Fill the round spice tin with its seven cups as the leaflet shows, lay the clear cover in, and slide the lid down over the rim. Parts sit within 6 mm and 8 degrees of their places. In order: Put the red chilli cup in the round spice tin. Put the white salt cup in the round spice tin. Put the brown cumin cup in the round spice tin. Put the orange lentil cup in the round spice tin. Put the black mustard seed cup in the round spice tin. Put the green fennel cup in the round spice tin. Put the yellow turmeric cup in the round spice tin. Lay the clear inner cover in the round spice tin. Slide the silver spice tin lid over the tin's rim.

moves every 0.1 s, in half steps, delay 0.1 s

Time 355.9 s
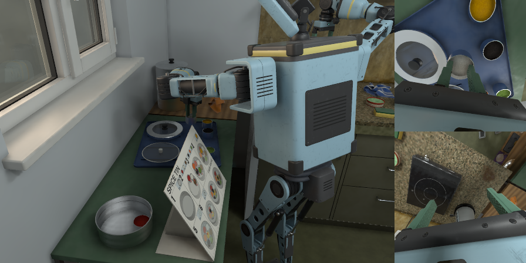C529 R667599677500600500413501451110e712556616 L491680622500600501579501439032e470612551

L470494392
L470502392
L470502392
L470500392
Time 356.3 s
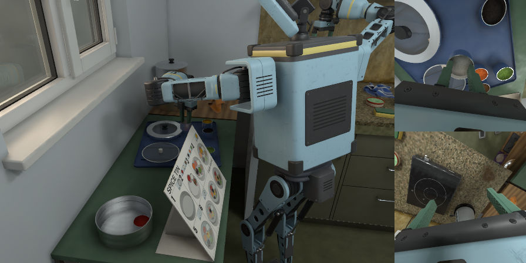C529 R667599677500600500413501451110e712556616 L484679599500600501579501439032e461610529

L470500392
L470500394
L470500394
L470500394
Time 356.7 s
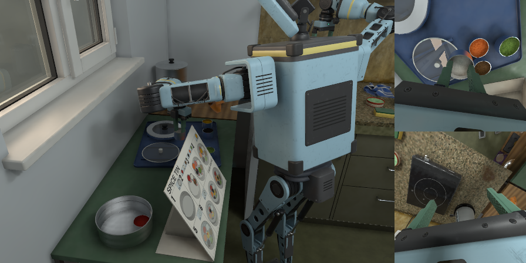C529 R667599677500600500413501451110e712556616 L478679576500600501579501439032e459606505

L470500392
L470500394500498500500
L470500394
L470500394
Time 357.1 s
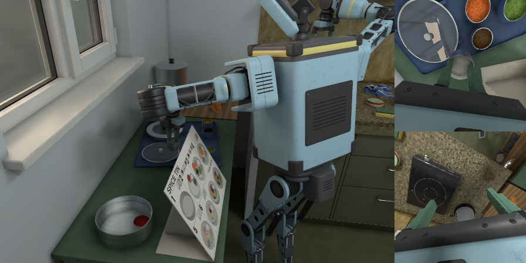C529 R667599677500600500413501451110e712556616 L471679553500600501579501439032e464600481

L470500394e550470411
L470498394
L470498394
L470500392
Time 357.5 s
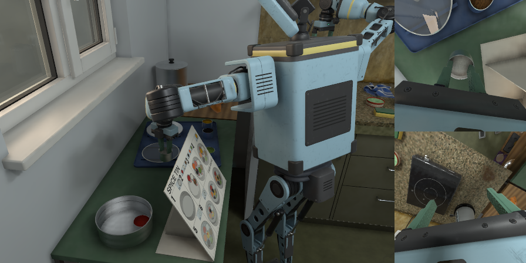C529 R667599677500600500413501451110e712556616 L465679529500600501579501439032e475593461

L470500394
L471500396500498500500
L470500394e559476454
L468498394e555482461
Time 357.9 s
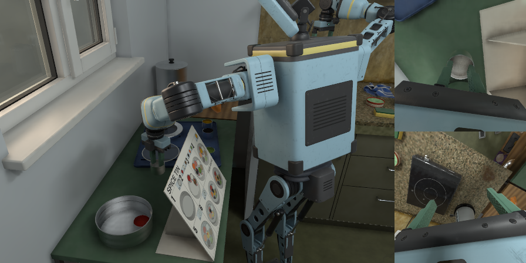C529 R667599677500600500413501451110e712556616 L458679506500600501580501440032e488585448

L468498394e550484468
L470500394e543486474
L470500394e538490479
L468498394e533496482
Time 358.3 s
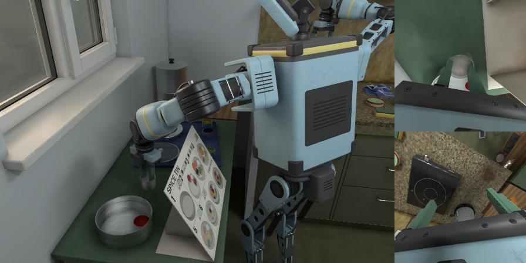C529 R667599677500600500413501451110e712556616 L452679483500600501580501440032e500581441

L470500394e530502485
L470500394e524508487
L471500396e516512488
L473500404e510516492
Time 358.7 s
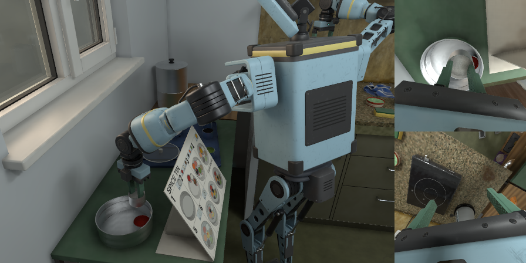C529 R667599677500600500413501451110e712556616 L445679460500600501580501440032e506582437

L475502415e505518495
L481506433
L487510452
L492508473
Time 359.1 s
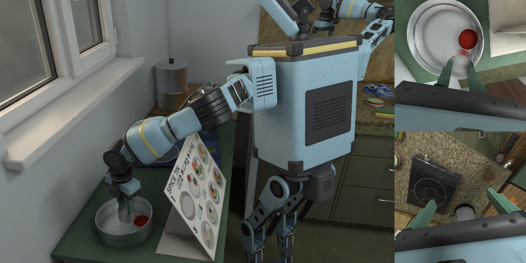C529 R667599677500600500413501451110e712556616 L440680443500600501580501440032e508585436

hold
L500500500
hold
L500500500500498500500
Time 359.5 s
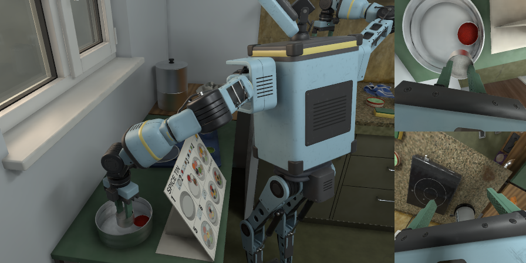C529 R667599677501600500413501451110e712556616 L440681441500600500580500440032e507587436

hold
hold
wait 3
L500522500
L500546500
